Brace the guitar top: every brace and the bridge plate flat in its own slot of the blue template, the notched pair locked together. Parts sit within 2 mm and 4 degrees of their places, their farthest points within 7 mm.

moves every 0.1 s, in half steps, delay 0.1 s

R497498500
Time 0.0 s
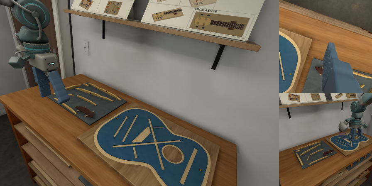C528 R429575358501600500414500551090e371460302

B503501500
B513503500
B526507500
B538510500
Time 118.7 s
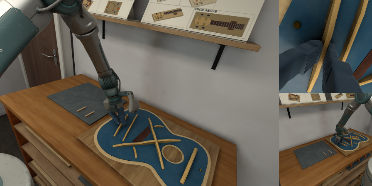C528 R499631396536593495589464471007e448494350

R497500497500500500500
hold
hold
hold
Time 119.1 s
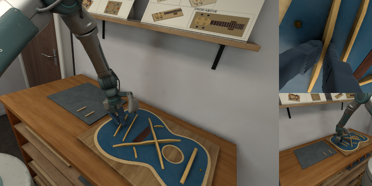C528 R498631396537593495589464471007e448494350

R500498497500500500505
hold
hold
R499498499
hold
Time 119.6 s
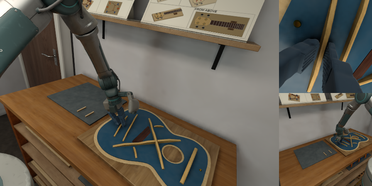C528 R499631396536593495589464471012e448494350

hold
R499490499
R499480499
R499464499
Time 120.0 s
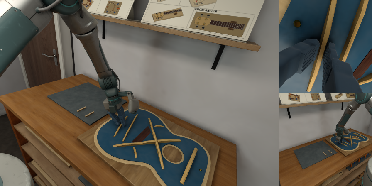C528 R499630396536593495589464471012e448494350

R499456499
R499466499
R499484499
hold
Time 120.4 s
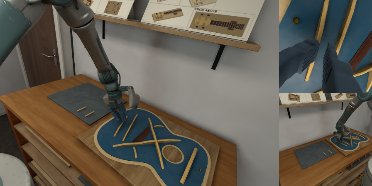C528 R498624396537593495589464471012e446490347

hold
hold
R491488487500500500540
R482478476500500500540
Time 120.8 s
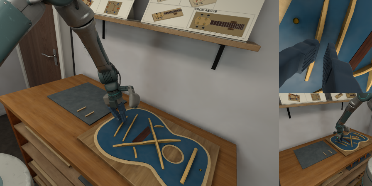C528 R498623395536593495589464471012e445489346

R471466461500500500540
R464458454500500500540
R459452445500500500540
R457448442500500500536
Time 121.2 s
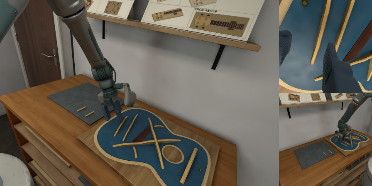C528 R493617388537593495589464471059e442483341

R459452445
R466458453
R474470464
R482480476
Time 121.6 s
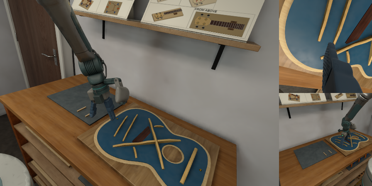C528 R485608378537593496589464471090e434475329

R491490487
hold
hold
hold
